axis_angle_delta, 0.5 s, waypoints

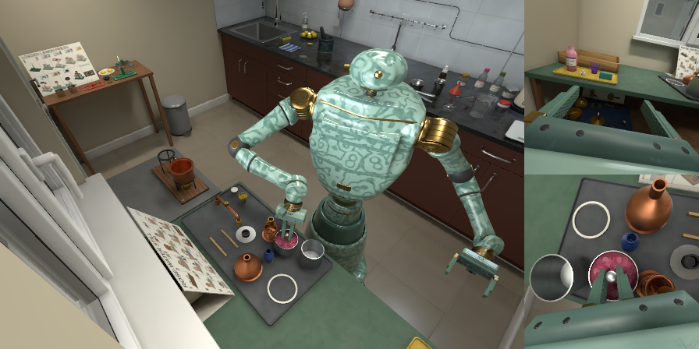R 418 -133 108, 45 6 -89, 13 -99 0, 17. L 290 498 86, 95 -31 -7, -31 -95 -5, 110. Base. Camera 1023 107 1058, -63 -36 -69, -48 88 -2

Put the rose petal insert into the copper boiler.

right position: 0.7 -1.5 9.7; rotation: 0.01 -0.02 -1.00 1.5; gripper: 1.1
base: 0.0 0.0 0.0
